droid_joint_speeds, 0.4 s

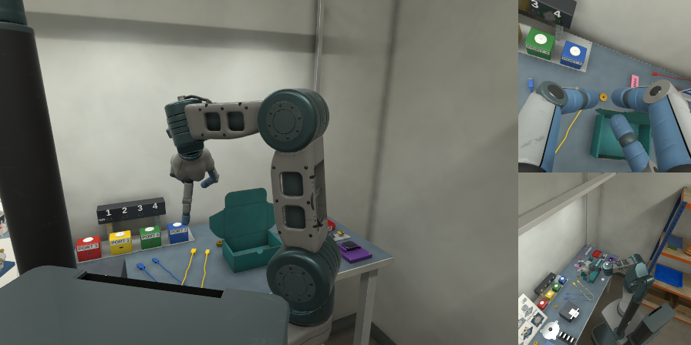R joints 43 -119 -1 106 47 37 116, 480 214 275, 66 22 -72, 18 -97 -14, 25, tips 0 -22 157, 24 0 158, 0 22 158, -126 0 136. Torso joints 569. Base. Camera -305 -121 543, 94 18 -27, 19 -98 0

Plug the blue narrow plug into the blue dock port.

[-0.82, 0.61, 0.89, -0.86, 0.42, 0.34, 0.25, 0.84, 0.000, 0.000, 0.000, 0.000, 0.000, 0.000, 0.000, 0.000, 0.000, 0.000, 0.000, 0.000, 0.000, 0.000, 0.000, 0.000]
